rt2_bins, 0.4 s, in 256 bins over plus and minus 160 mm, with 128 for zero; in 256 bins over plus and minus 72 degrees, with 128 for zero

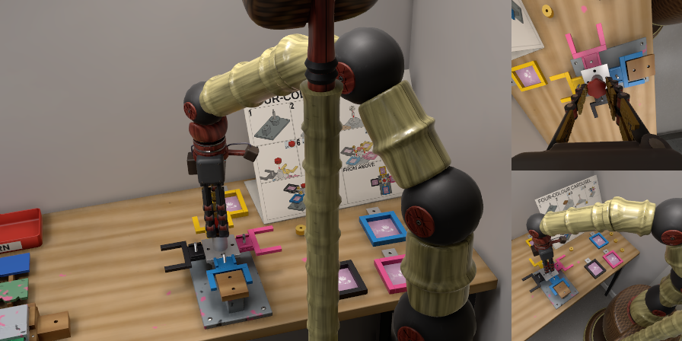R 451 325 136, 1 -1 -100, -99 11 -1, 39. Camera -799 341 1059, 84 -7 -54, -11 -99 -5

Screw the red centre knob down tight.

0 128 128 128 129 128 61 188
